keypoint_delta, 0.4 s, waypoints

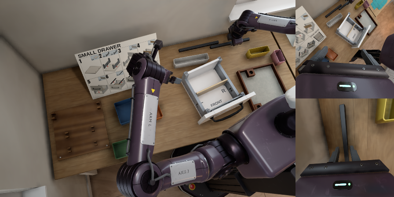R 526 1228 806, 13 96 24, 23 21 -95, 34. L 77 823 386, 47 84 26, 77 -26 -58, 110. Base. Camera 1261, 1 94 33, 100 -1 0

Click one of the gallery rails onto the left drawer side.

R500519500 L500500500500500500500500500 B500500500
